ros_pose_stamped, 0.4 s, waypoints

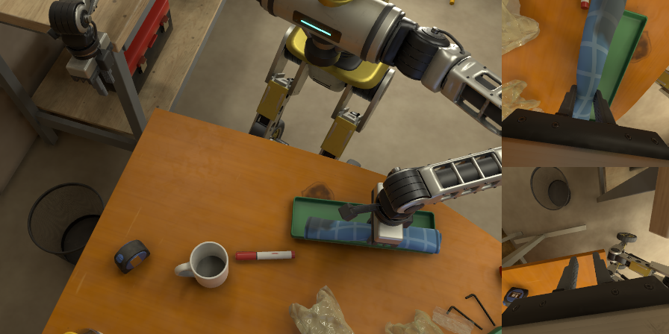R 425 -372 144, -3 8 -100, -95 -30 0, 28. L 389 322 122, 0 0 -100, -89 -45 0, 30. Base. Camera 798 260 1018, -39 -23 -89, -55 84 2
right_pose: {position: {x: 0.4254, y: -0.3721, z: 0.1439}, orientation: {x: -0.805, y: 0.592, z: 0.035, w: 0.024}}
right_gripper: {position: 0.0280}
left_pose: {position: {x: 0.3892, y: 0.3221, z: 0.1221}, orientation: {x: 0.850, y: -0.526, z: -0.001, w: 0.001}}
left_gripper: {position: 0.0303}
base: {forward: 0.0000, left: 0.0000, turn_left: 0.000}

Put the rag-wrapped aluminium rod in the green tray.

right_pose: {position: {x: 0.4253, y: -0.3722, z: 0.1438}, orientation: {x: -0.805, y: 0.592, z: 0.035, w: 0.023}}
left_pose: {position: {x: 0.3886, y: 0.3367, z: 0.1174}, orientation: {x: 0.851, y: -0.526, z: -0.001, w: 0.002}}
left_gripper: {position: 0.0203}
base: {forward: 0.0002, left: 0.0001, turn_left: 0.000}
